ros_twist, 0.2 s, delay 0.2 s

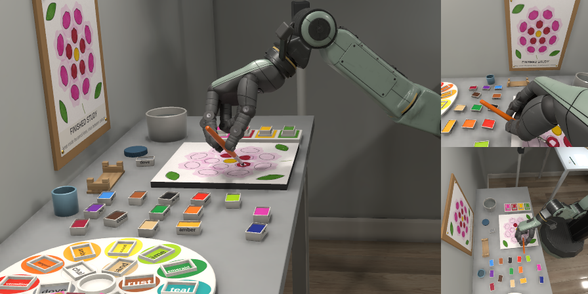R 645 276 88, 10 58 -81, 98 -22 -3, 6, tips 20 42 149, 31 66 150, 8 69 150, -14 52 68. Camera 356 1390 425, 25 -93 -29, -97 -24 -5

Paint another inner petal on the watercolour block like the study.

twist: {linear: {x: -0.001, y: -0.036, z: -0.002}, angular: {x: 0.00, y: 0.00, z: 0.00}}
gripper: {position: 0.000}
thumb: {thumb_x: 0.000, thumb_y: 0.000, thumb_z: 0.000}
index: {index_x: 0.000, index_y: 0.000, index_z: 0.000}
middle: {middle_x: 0.000, middle_y: 0.000, middle_z: 0.000}
ring: {ring_x: 0.000, ring_y: 0.000, ring_z: 0.000}
